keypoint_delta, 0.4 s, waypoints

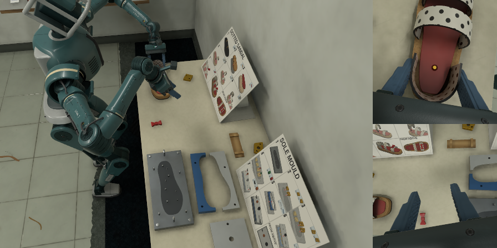R -24 919 854, 54 82 20, 36 -1 -93, 48. L -133 1197 1299, 11 82 -57, -98 1 -17, 64. Base. Camera 1251, 2 80 60, 100 -2 0

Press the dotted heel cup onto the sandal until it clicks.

R500499500 L501500499478500497521500505 B500500500
